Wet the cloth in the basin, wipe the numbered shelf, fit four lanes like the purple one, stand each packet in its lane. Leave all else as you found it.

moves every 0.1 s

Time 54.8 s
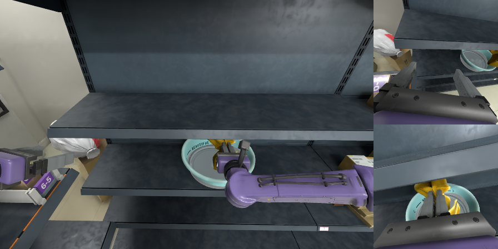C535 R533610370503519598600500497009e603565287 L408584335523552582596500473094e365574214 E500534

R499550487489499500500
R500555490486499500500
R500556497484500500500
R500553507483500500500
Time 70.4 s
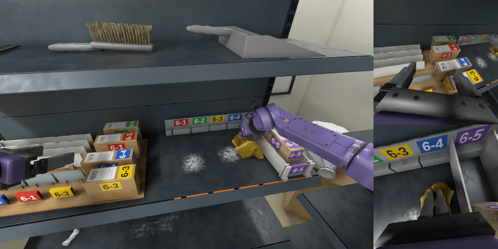C535 R558620398490582557599500517009e600572291 L408584335523552583596500473094e365574214 E500534

hold
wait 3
R488502499
R475502496e494502504
R457502493
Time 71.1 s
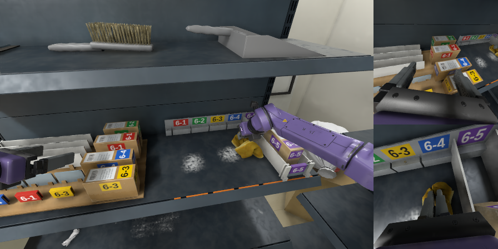C535 R556620398490582557599500517009e599571292 L408584335523552583596500473094e364574214 E500534

R444502490
R436502486
R434502483
R434502480
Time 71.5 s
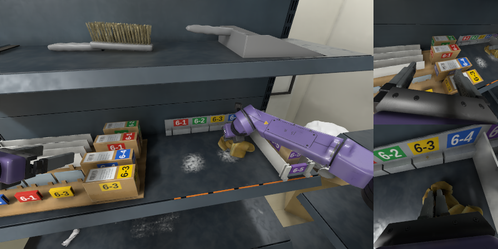C535 R539621394491582557599500517009e593570295 L408584335523552583596500473094e365574214 E500534

R435502478
R435502477
R435502476
R434502477
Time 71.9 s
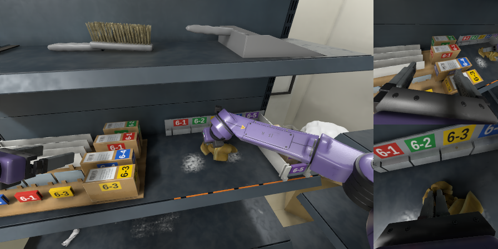C535 R519621388491582557599500517009e584568299 L408584335523552583596500473094e364574214 E500534

R434502477
R433502480
R434502483
R437502488
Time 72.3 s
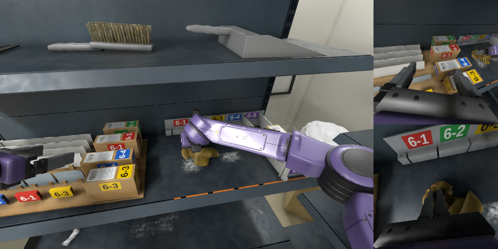C535 R499621382491582557599499517009e572566302 L408584335523552583596500473094e364574214 E500534

R442502490
R453502484
R466501474
R485501466
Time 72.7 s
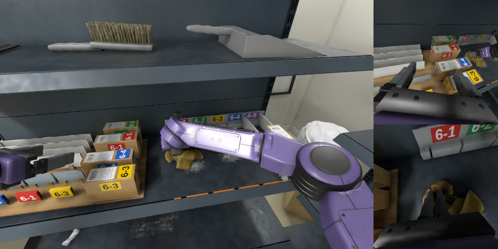C535 R483621378491582557599499517009e560566303 L408584335523552582596500473094e365574214 E500534

R504501463
R523502475
R538502489
R550502503
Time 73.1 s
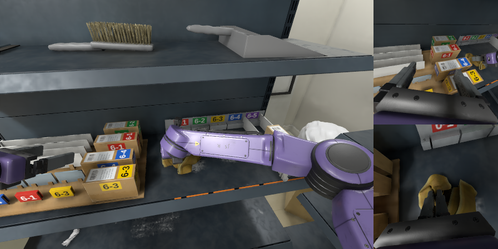C535 R487621369490581557599500517009e568563302 L409584335523552582596500473094e365574214 E500534

R558501510
R563501514
R565500516
R565500518
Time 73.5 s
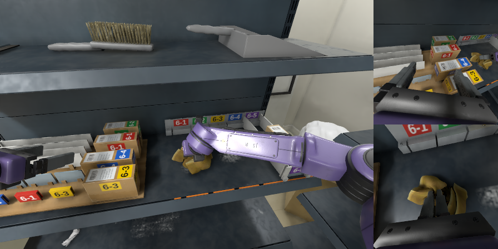C535 R505621373490582557599500517009e582564299 L408584335523552582596500473094e365574214 E500534

R564500520
R563500522
R563500522
R564500522
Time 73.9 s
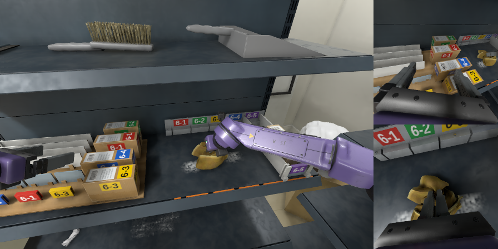C535 R525621379490582556599500517009e594566293 L408584335523552582596500473094e365574214 E500534

R564500521
R564500519
R564500516
R559500513
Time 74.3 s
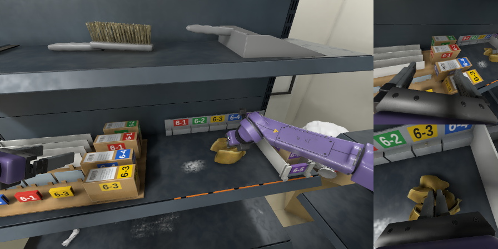C535 R545621385490582556598500517009e602568288 L408584335523552582596500473094e365574214 E500534

R553500509
R542500495e522507481
R531500481e525505476
R513500468e524505476
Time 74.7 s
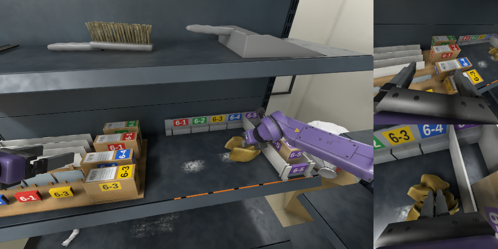C535 R560621385490582557599500517009e609570282 L408584335523552582596500473094e365574214 E500534

R496500465e517500481
R475500472e504497495
R460500482e492495508
R447500488
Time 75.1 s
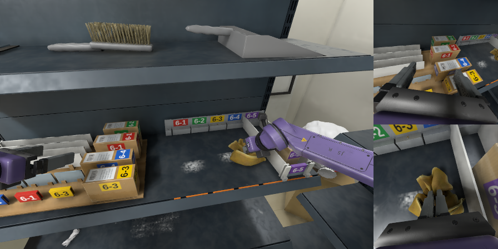C535 R555621376490582557599500517009e612570279 L408584335523552583596500473094e364574214 E500534

R440500488
R436500485
R436500481
R436500479
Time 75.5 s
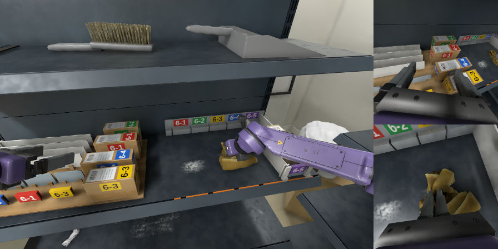C535 R537621372491582557599500517009e605567286 L408584335523552582596500473094e365574214 E500534

R436500478
R436500477
R437500477
R436500478
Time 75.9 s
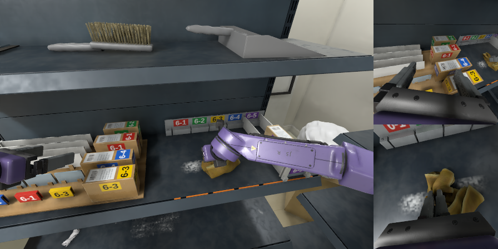C535 R517621365491582557599500517009e594564293 L408584335523552582596500473094e365574214 E500534

R436500481
R436500485
R437500488
R443500488500499501500
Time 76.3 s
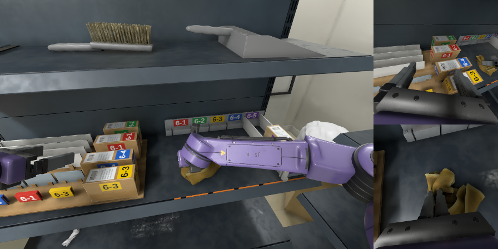C535 R497621360491582557599499517009e579562299 L408584335523552582596500473094e365574214 E500534

R452500485
R469500476
R487499467
R508499468
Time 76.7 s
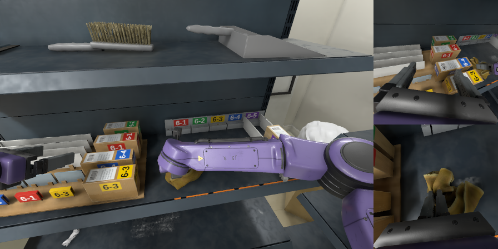C535 R485621354490582557599500517009e570561301 L409584335523552582596500473094e365574214 E500534

R525499475
R540500490
R550501502
R558501510
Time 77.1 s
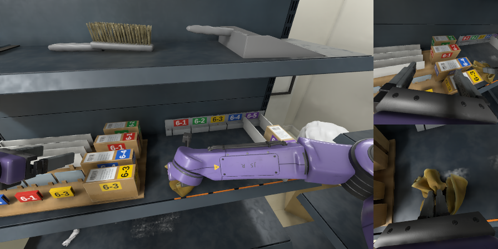C535 R494621349490582557598500517009e581560298 L408584335523552582596500473094e365574214 E500534

R562501514
R564500517
R564500519
R564500521500500499500
